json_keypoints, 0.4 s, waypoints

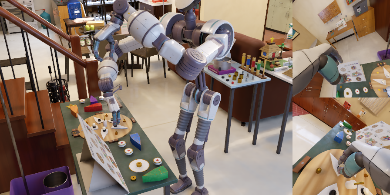R 558 -168 851, 0 0 -100, 35 94 0, 9, tips 21 43 153, 31 70 154, 5 75 154. L 694 7 1371, -1 0 -100, -100 0 1, 50, tips 22 -23 153, 30 -93 155, 6 -93 154. Camera 1436 1262 1819, -56 -70 -43, -77 64 -3
{"right": {"points": [558.5, -167.2, 971.4, 552.9, -181.3, 851.4, 563.2, -153.8, 851.3], "thumb": [21.1, 42.9, 152.5], "index": [30.6, 70.4, 154.1], "middle": [5.1, 74.9, 154.3]}, "left": {"points": [694.8, 7.2, 1490.7, 659.0, 6.8, 1370.9, 729.1, 6.8, 1370.4], "thumb": [21.6, -22.8, 153.0], "index": [29.6, -93.2, 154.7], "middle": [6.1, -93.3, 154.3]}}

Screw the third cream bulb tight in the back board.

{"right": {"points": [556.1, -166.3, 971.5, 549.3, -171.5, 851.4, 564.7, -158.8, 851.7], "thumb": [22.2, 51.8, 150.0], "index": [29.6, 63.8, 151.7], "middle": [6.1, 68.9, 152.3]}, "left": {"points": [694.4, 6.7, 1490.7, 658.3, 6.4, 1370.9, 729.0, 6.4, 1370.5], "thumb": [21.6, -22.3, 153.6], "index": [29.6, -94.1, 154.8], "middle": [6.0, -93.2, 154.9]}}
